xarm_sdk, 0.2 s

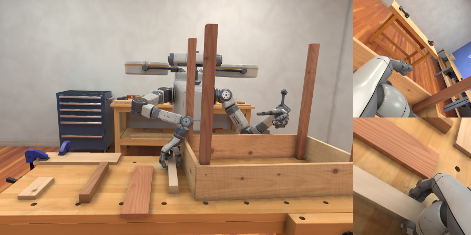R 436 -142 22, 14 18 -97, 0 -98 -18, 30, tips 15 26 124, 24 70 125, 5 71 124, -10 40 61, -21 40 55. L 462 289 270, 33 -94 -8, -94 -34 9, 96, tips 15 12 123, 23 -106 124, 6 -106 125, -10 -40 66, -22 -39 60. Camera 1483 -189 468, -98 6 -20, 5 100 3
right.set_servo_cartesian([436.4, -142.2, 21.7, -169.6, -8.0, -1.4])
right.set_gripper_position(265)
right.move_thumb(15.4, 25.5, 123.6)
right.move_index(24.1, 70.3, 125.0)
right.move_middle(5.5, 70.7, 124.4)
right.move_ring(-9.5, 39.9, 60.9)
right.move_little(-20.7, 39.6, 55.0)
left.set_servo_cartesian([461.9, 288.6, 270.1, 130.3, -83.1, -20.8])
left.set_gripper_position(850)
left.move_thumb(15.1, 12.3, 123.0)
left.move_index(23.3, -105.5, 124.3)
left.move_middle(5.9, -106.1, 125.3)
left.move_ring(-9.8, -40.4, 66.4)
left.move_little(-21.7, -39.2, 60.1)

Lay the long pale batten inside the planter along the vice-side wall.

right.set_servo_cartesian([436.4, -142.4, 21.5, -169.5, -8.0, -1.4])
right.set_gripper_position(137)
right.move_thumb(20.4, 66.5, 104.6)
right.move_index(21.1, 48.3, 118.0)
right.move_middle(5.5, 49.7, 116.4)
right.move_ring(-9.6, 40.0, 58.8)
right.move_little(-20.9, 39.7, 53.5)
left.set_servo_cartesian([462.0, 288.6, 270.1, 130.4, -83.1, -20.9])
left.move_thumb(15.0, 12.0, 123.1)
left.move_index(22.6, -105.6, 124.3)
left.move_middle(5.5, -106.2, 125.3)
left.move_ring(-9.8, -40.6, 66.6)
left.move_little(-21.4, -39.5, 60.4)
